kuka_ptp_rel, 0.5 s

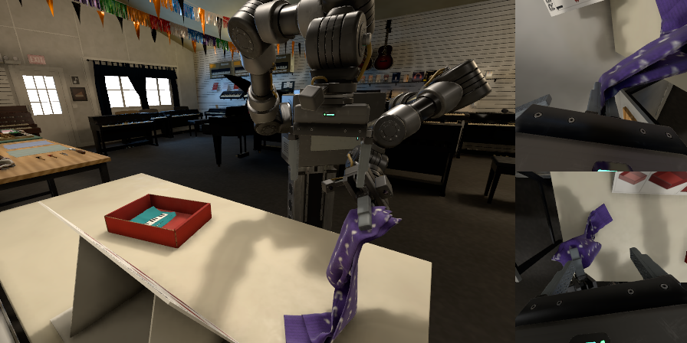R joints 132 15 -135 74 -74 47 -12, 600 -257 1118, 0 0 -100, -50 -87 0, 100. L joints 107 -12 -117 89 -32 -51 -148, 633 -188 1030, 83 -47 -31, 2 57 -82, 4. Torso joints 685. Base. Camera 976 -432 1254, -94 14 -30, 15 99 -2

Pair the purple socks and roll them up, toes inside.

L: PTP_REL {A1 -5.49, A2 3.18, A3 7.08, A4 -0.14, A5 -0.43, A6 -2.36, A7 10.65}
L: GRIP(0.0)
